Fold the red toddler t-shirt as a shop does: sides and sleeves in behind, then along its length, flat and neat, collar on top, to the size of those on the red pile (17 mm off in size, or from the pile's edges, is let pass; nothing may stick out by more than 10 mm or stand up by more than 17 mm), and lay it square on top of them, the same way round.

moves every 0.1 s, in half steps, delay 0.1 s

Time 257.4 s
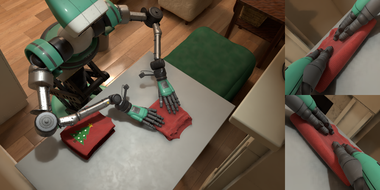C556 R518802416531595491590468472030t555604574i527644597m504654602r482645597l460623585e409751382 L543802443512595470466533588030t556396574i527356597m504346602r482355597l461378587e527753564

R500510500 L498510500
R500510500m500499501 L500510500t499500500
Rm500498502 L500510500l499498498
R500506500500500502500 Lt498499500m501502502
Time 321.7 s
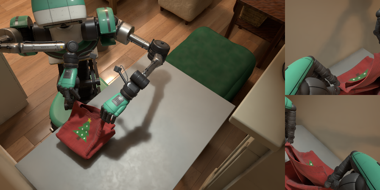C556 R438739410517595473475478406000t511553619i521542623m504559624r487549622l473551609e353689433 L470739388468594489564530570000t517457625i523445627m502452625r487453622l472451610e531737480

R488454485496490498500 L491454489494498505500
R491454487498492498500 L493454493492496505500
R493456489498494500500 L497454494492496505500
R499454494498494500500e487488511 L502452500492496505500
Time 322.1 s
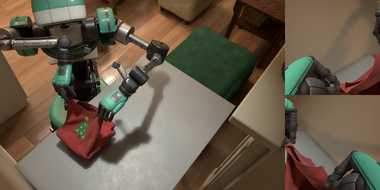C556 R436730407519594472480476405000t511553619i521542623m504559624r487549622l473551609e347688434 L469730386465592484562536570000t517457625i523445627m502452625r487453622l472451610e529734477

R504452500498494500500e493484513 L507452507494496503500
R509450505496492502500e499484512 L514452515494492503500
R513452507494490503500e503486512 L518452520494490503500
R515456508494490503500 L523454524494490505500
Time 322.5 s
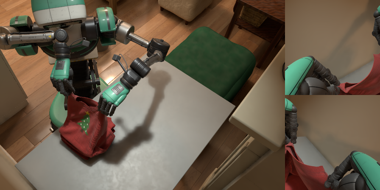C556 R437720407519594471486473405000t511553619i521542623m504559624r487549622l473551609e346685437 L471720388464591478558540571000t517457625i523445627m502453625r487453622l472451610e531731480

R517458510494490503500 L525458525496490504500
R517464512494488503500 L525464525496488502500e518484534
R517472512494488503500 L525472525496488500500
R517480512496488502500 L525478527498488500500
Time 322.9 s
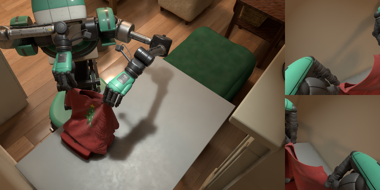C556 R441713409519593469494470405000t511553619i521542623m504559624r487549622l473551609e348683438 L476713392464589473551543575000t517457625i523445627m502453625r487453622l472451610e534729486

R519482512496490502500 L525482527500490500500
R520484514498490500500 L525484529500488500500
R520486514498490500500 L526486531498488500500
R522486516498490500500 L527486531498488500500
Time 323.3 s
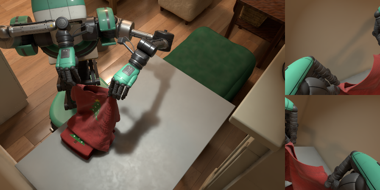C556 R445710412521593469501468405000t511553619i521542623m504559624r487549622l473551609e350682439 L481710398467589469544544578000t517457625i523445627m502453625r487453622l472451610e537728493

R522488516498490502500 L527488531500488500500t503464480
R522490516498492502500 L527490531500488500500
R522492516498492500500 L526490533500488500500
R524492516498492500500e515490506 L526492533500488500500
